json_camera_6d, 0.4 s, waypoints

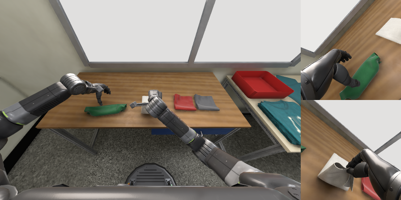R 9 7 639, 0 38 92, 0 -92 38, 0, tips 14 39 125, 22 50 126, 5 50 126, -13 47 122, -28 50 109. L -290 -14 639, 0 65 76, -21 74 -64, 83, tips 15 2 125, 21 -96 126, 4 -95 125, -12 -96 122, -28 -97 106. Base. Head 0 49. Camera 1445, 0 -65 -76
{"right": {"position": [0.009, 0.007, 0.639], "rotation": [-1.000, 0.003, -0.004, -0.004, -0.924, 0.383], "gripper": 0.000, "thumb": [0.014, 0.039, 0.125], "index": [0.022, 0.050, 0.126], "middle": [0.005, 0.050, 0.126], "ring": [-0.013, 0.047, 0.122], "little": [-0.028, 0.050, 0.109]}, "left": {"position": [-0.290, -0.014, 0.639], "rotation": [0.977, 0.161, -0.138, -0.212, 0.739, -0.639], "gripper": 0.083, "thumb": [0.015, 0.002, 0.125], "index": [0.021, -0.096, 0.126], "middle": [0.004, -0.095, 0.125], "ring": [-0.012, -0.096, 0.122], "little": [-0.028, -0.097, 0.106]}, "base": [0.000, 0.000, 0.000], "head": [-0.001, 0.849]}

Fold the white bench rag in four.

{"right": {"position": [0.008, -0.022, 0.676], "rotation": [-1.000, 0.005, -0.002, -0.005, -0.818, 0.575], "gripper": 0.000, "thumb": [0.017, 0.064, 0.115], "index": [0.020, 0.037, 0.120], "middle": [0.005, 0.041, 0.122], "ring": [-0.013, 0.047, 0.122], "little": [-0.028, 0.049, 0.109]}, "left": {"position": [-0.290, -0.014, 0.639], "rotation": [0.977, 0.161, -0.138, -0.212, 0.739, -0.639], "gripper": 0.083, "thumb": [0.015, 0.002, 0.125], "index": [0.021, -0.096, 0.126], "middle": [0.004, -0.096, 0.125], "ring": [-0.012, -0.097, 0.122], "little": [-0.028, -0.097, 0.106]}, "base": [0.000, 0.000, 0.000], "head": [-0.001, 0.848]}
